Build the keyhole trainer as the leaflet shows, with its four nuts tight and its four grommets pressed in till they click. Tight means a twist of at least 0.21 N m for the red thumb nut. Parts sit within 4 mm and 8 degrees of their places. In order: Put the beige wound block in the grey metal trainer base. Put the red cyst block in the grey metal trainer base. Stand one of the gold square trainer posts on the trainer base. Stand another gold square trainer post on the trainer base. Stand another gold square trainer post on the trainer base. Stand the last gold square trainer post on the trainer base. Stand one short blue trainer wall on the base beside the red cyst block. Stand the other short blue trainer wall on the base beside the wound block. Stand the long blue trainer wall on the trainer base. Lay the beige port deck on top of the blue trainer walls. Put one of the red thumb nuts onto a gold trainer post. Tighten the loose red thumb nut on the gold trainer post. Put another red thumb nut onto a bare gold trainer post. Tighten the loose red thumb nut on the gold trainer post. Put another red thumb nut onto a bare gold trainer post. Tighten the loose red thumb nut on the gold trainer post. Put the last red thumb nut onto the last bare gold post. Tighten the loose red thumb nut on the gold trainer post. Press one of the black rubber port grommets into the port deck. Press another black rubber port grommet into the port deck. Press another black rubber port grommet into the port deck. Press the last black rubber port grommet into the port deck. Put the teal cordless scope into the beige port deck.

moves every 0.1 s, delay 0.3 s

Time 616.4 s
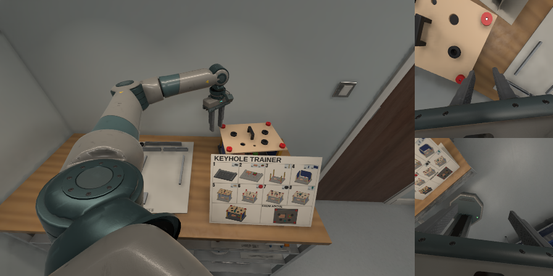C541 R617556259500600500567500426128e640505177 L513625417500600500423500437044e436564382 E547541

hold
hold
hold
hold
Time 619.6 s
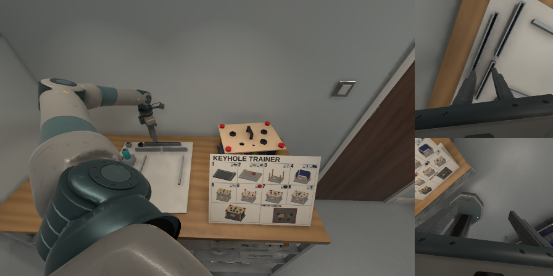C541 R616556259500600500567500426128e638504178 L417661435500600499560499420039e395555362 E547541

L458513507
L474508503
hold
hold
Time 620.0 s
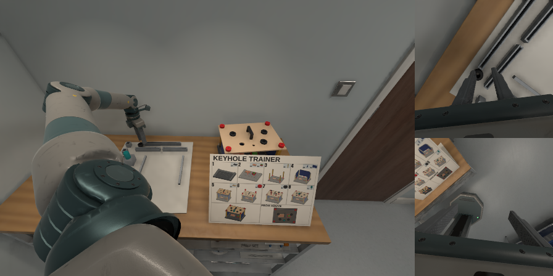C541 R616556259500600500567500426128e639504177 L399668438501600499571499430039e397559363 E547541

hold
hold
hold
L501504499
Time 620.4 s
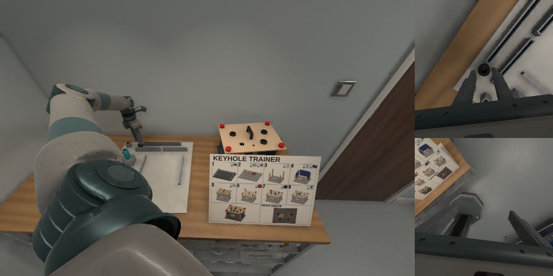C541 R616556259500600500567500426128e638504178 L396669439500600500572500430039e397560364 E547541

L502510499
L502513499
L501513499
L500509499
L499505499
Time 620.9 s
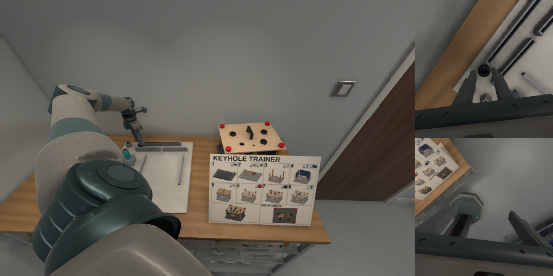C541 R616556259500600500567500426128e638504178 L396671439500600500572500430039e398562365 E547541

L500502498
hold
hold
hold
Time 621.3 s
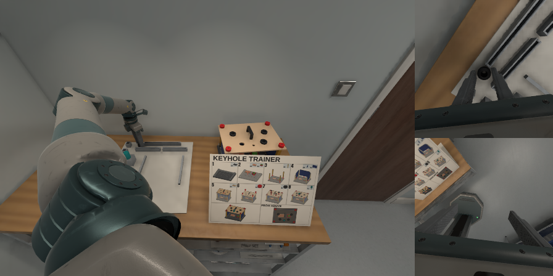C541 R616556259500600500567500426128e638504178 L396674439500600500572500430039e399564365 E547541

L500499499500500500461
hold
hold
hold
hold
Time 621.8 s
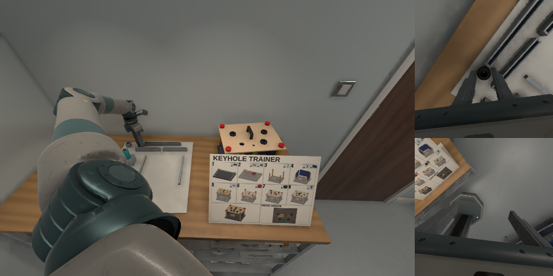C541 R616556259500600500567500426128e638504178 L396674439500600500572500430031e400564365 E547541

hold
hold
L500489499
L502480498
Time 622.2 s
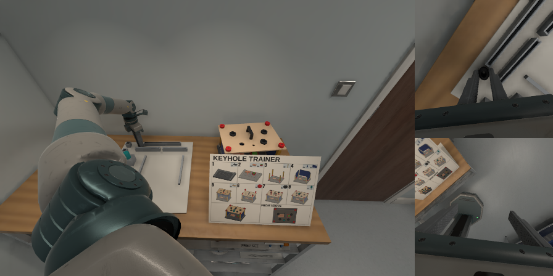C541 R616556259500600500567500426128e638504178 L396674439500600500572500430024e400564365 E547541

L510470496
L522466492
L538465488
L550466485
L558469483
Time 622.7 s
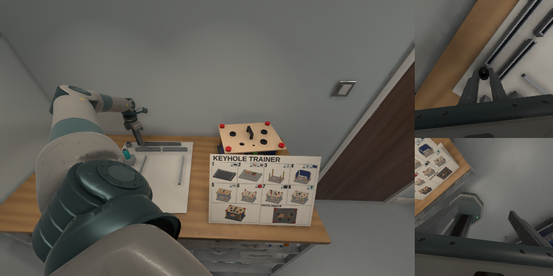C541 R616556259500600500567500426128e638504177 L398669438500600500572500430024e396559363 E547541

L561471483500499499500
L562472482
L564473482
L564474482500499500500
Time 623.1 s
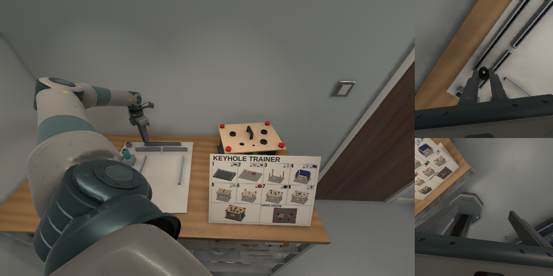C541 R616556259500600500567500426128e638504178 L413659434499600500572501430024e393553360 E547541

L564476481
L565477481499499500500
L565477481
L565477482500499499500
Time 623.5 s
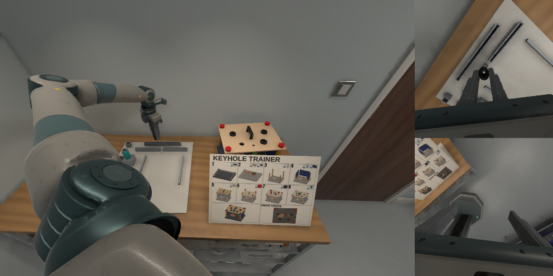C541 R616556259500600500567500426128e638504178 L434651429500600500572501431024e393552361 E547541

L565478482500499499500
L562480482
L558481483500499500500e525514519
L549484485500499500500e524509517
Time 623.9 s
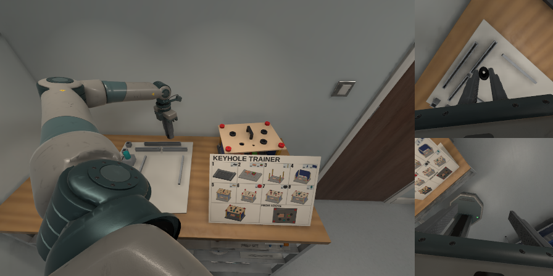C541 R616556259500600500567500426128e638504178 L454644424500600500573500432024e397556364 E547541

L539487488e522508514
L524491492e514505509
L512495495
hold
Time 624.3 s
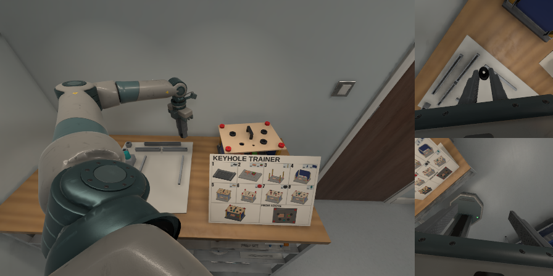C541 R616556259500600500567500426128e638504178 L472638419500600500574500433024e404559369 E547541

hold
hold
hold
hold
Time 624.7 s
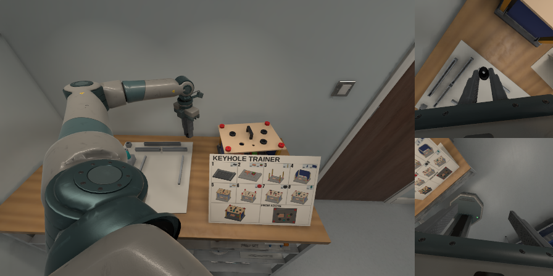C541 R616556259500600500567500426128e638504178 L476637417500600500574500433024e406560370 E547541

hold
Le502498502
hold
Le502494503
hold
Le502493503
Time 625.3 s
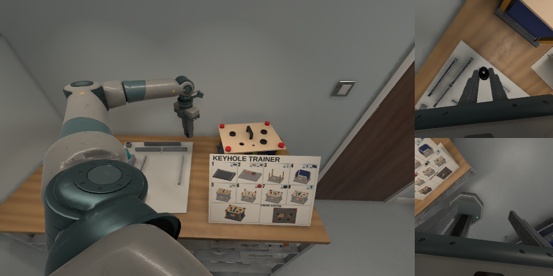C541 R616556259500600500567500426128e638504178 L477637417500600500574500433024e406559370 E547541

hold
Le502493503
hold
Re500500502 Le503493502
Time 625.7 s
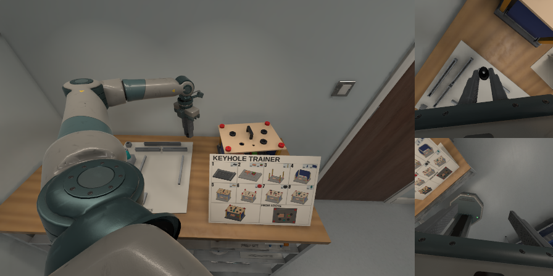C541 R616556259500600500567500426128e638504178 L477637417500600500574500433024e406557370 E547541

hold
Re500501503 Le503493502
hold
hold
